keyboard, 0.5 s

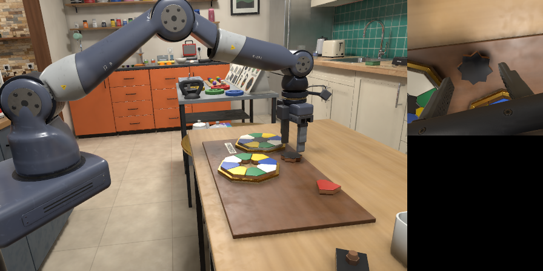R 240 287 782, 0 100 0, 28 0 -96, 69. Base. Camera 348, -2 30 95, 100 5 0

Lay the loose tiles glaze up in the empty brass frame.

> a1 f22 s2
